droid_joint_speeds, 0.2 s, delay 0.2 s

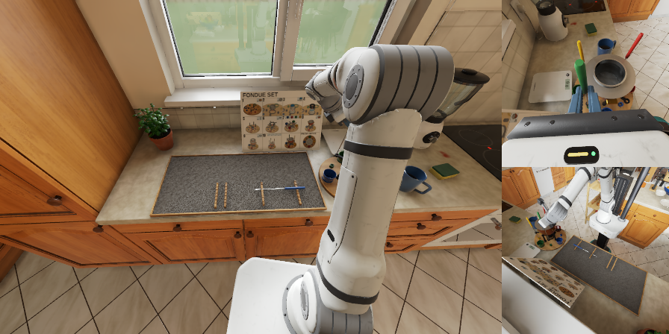R joints -2 26 94 -53 64 108, 637 -141 266, 13 -72 -68, -98 -18 0, 10. Torso joints 558. Base. Camera 1 161 686, 66 9 -75, 13 -99 0

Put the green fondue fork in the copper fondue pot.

[0.02, 0.03, 0.01, 0.03, -0.05, 0.01, 0.94, 0.000, 0.000, 0.000, 0.00]
